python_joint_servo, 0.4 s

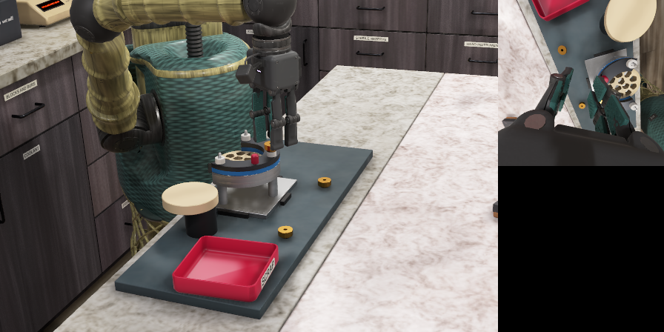R joints 139 11 46 57 144 96 105, 852 -83 1199, 0 0 -100, -97 -24 0, 38. Torso joints 431. Camera 2058 -535 1700, -87 29 -40, 34 94 -5
arm.servo_j([2.424, 0.196, 0.806, 0.999, 2.518, 1.674, 1.839])
arm.gripper.move(0.038)
torso.move(0.431)

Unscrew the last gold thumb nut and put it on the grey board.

arm.servo_j([2.579, 0.189, 0.661, 1.223, 2.671, 1.550, 2.626])
